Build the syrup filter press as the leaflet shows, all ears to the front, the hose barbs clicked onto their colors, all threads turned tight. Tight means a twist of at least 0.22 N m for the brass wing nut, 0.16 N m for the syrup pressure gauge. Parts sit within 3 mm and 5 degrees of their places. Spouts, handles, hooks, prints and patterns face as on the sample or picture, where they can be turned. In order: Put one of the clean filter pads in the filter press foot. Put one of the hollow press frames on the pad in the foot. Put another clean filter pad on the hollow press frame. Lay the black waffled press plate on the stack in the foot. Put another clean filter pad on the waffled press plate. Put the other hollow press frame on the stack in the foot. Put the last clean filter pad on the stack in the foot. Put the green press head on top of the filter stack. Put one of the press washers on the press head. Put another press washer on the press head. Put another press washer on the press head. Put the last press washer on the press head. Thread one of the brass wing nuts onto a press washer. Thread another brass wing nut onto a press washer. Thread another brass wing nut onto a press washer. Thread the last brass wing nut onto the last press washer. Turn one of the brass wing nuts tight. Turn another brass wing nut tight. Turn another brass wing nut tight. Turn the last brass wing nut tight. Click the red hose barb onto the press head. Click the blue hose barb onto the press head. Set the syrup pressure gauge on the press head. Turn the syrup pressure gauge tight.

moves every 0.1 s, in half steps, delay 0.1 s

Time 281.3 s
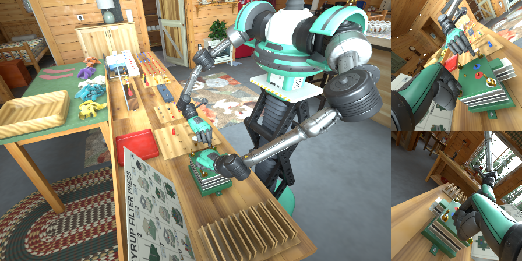C536 R510652428519594472553466422000t521544580i517547624m506543575r490540566l478539560e509591534 L508652392481594529553535422000t521456580i518453624m507456574r490460566l478462560e591564361

R500518510 L502516491
R501508512 L502508489
R503502514 L502502491
R506500511 L499500494
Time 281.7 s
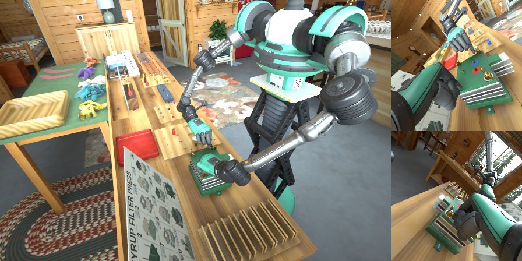C536 R510655430519594472553466422000t521544580i517547624m506543575r490540566l478539560e510592535 L508655390481594529553534422000t521456580i518453624m507456574r490460566l478462560e591565361

R508498510 L496500493
R508500510 L496500491
R508500508 L494498491
L494498491
